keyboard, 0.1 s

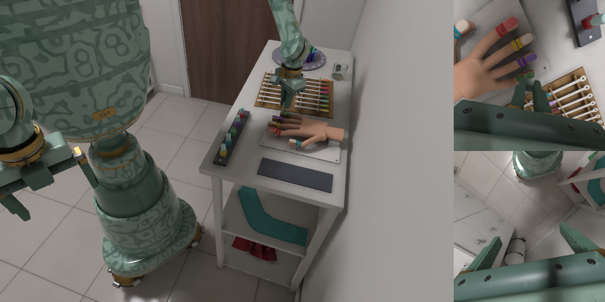R -312 427 292, 0 100 0, 81 0 59, 110. L 209 602 813, 1 100 1, -50 0 87, 15. Base. Camera 1486, 0 72 69, 100 0 0

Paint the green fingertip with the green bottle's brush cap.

L> a2 x8
